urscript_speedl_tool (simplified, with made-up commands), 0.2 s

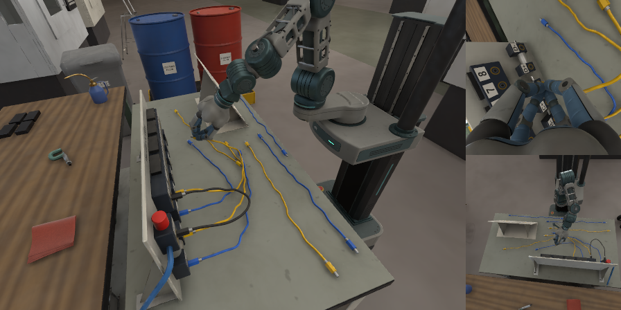R -147 449 657, -59 79 16, 37 43 -82, 2, tips 0 -7 158, 14 0 160, 0 14 160, -9 0 158. Base. Camera 632, -4 65 76, 100 6 0

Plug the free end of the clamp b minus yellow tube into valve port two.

speedl(in_tool([-0.140, 0.158, -0.103, -0.32, -0.26, -0.51]), a=5)
rq_move(255)
set_thumb([0.000, 0.000, 0.000])
set_index([0.000, 0.000, 0.000])
set_middle([0.000, 0.000, 0.000])
set_ring([0.000, 0.000, 0.000])
set_base([0.000, 0.000, 0.00])
